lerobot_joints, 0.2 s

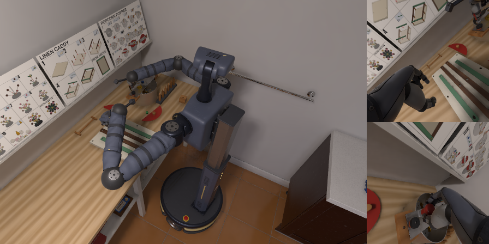R joints 92 7 -96 74 48 -97 95, 651 -48 1047, 7 -18 -98, 84 -51 15, 12, tips 14 34 123, 23 61 125, 6 62 125, -10 43 56, -22 42 51. L joints 88 87 -70 138 74 -79 53, 410 314 1124, 0 -1 -100, -100 -3 0, 25, tips 15 -19 124, 15 -74 125, 6 -44 74, -10 -40 66, -21 -39 60. Torso joints 743. Base. Camera -334 761 2090, 36 -56 -75, -79 -60 7
{"right_j1.pos": 91.7, "right_j2.pos": 7.4, "right_j3.pos": -96.0, "right_j4.pos": 74.1, "right_j5.pos": 48.5, "right_j6.pos": -97.2, "right_j7.pos": 95.1, "right_grip.pos": 13, "right_thumb_x.pos": 14.3, "right_thumb_y.pos": 34.1, "right_thumb_z.pos": 123.4, "right_index_x.pos": 23.3, "right_index_y.pos": 61.0, "right_index_z.pos": 125.0, "right_middle_x.pos": 5.6, "right_middle_y.pos": 61.6, "right_middle_z.pos": 124.9, "right_ring_x.pos": -10.3, "right_ring_y.pos": 43.0, "right_ring_z.pos": 56.0, "right_little_x.pos": -22.2, "right_little_y.pos": 41.6, "right_little_z.pos": 50.5, "left_j1.pos": 88.1, "left_j2.pos": 87.4, "left_j3.pos": -69.9, "left_j4.pos": 138.0, "left_j5.pos": 74.3, "left_j6.pos": -79.3, "left_j7.pos": 53.4, "left_grip.pos": 26, "left_thumb_x.pos": 15.0, "left_thumb_y.pos": -19.1, "left_thumb_z.pos": 124.0, "left_index_x.pos": 15.4, "left_index_y.pos": -73.9, "left_index_z.pos": 125.4, "left_middle_x.pos": 6.1, "left_middle_y.pos": -43.7, "left_middle_z.pos": 74.0, "left_ring_x.pos": -9.8, "left_ring_y.pos": -39.9, "left_ring_z.pos": 65.9, "left_little_x.pos": -21.4, "left_little_y.pos": -38.8, "left_little_z.pos": 59.9, "t1.pos": 742.8, "forward.pos": 0.0, "left.pos": 0.0, "turn_left.pos": 0.0}

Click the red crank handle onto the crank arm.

{"right_j1.pos": 90.8, "right_j2.pos": 7.6, "right_j3.pos": -96.3, "right_j4.pos": 74.1, "right_j5.pos": 47.9, "right_j6.pos": -96.6, "right_j7.pos": 95.5, "right_grip.pos": 0, "right_thumb_x.pos": 17.4, "right_thumb_y.pos": 56.0, "right_thumb_z.pos": 115.4, "right_index_x.pos": 21.3, "right_index_y.pos": 48.1, "right_index_z.pos": 120.0, "right_middle_x.pos": 5.6, "right_middle_y.pos": 50.6, "right_middle_z.pos": 119.9, "right_ring_x.pos": -10.6, "right_ring_y.pos": 42.4, "right_ring_z.pos": 55.6, "right_little_x.pos": -21.9, "right_little_y.pos": 41.6, "right_little_z.pos": 50.4, "left_j1.pos": 88.1, "left_j2.pos": 87.4, "left_j3.pos": -69.9, "left_j4.pos": 137.9, "left_j5.pos": 74.3, "left_j6.pos": -79.2, "left_j7.pos": 53.3, "left_grip.pos": 26, "left_thumb_x.pos": 15.1, "left_thumb_y.pos": -19.2, "left_thumb_z.pos": 124.0, "left_index_x.pos": 15.4, "left_index_y.pos": -73.5, "left_index_z.pos": 125.3, "left_middle_x.pos": 6.1, "left_middle_y.pos": -43.8, "left_middle_z.pos": 74.2, "left_ring_x.pos": -9.8, "left_ring_y.pos": -39.8, "left_ring_z.pos": 65.8, "left_little_x.pos": -21.4, "left_little_y.pos": -38.8, "left_little_z.pos": 59.8, "t1.pos": 742.8, "forward.pos": 0.0, "left.pos": 0.0, "turn_left.pos": 0.0}
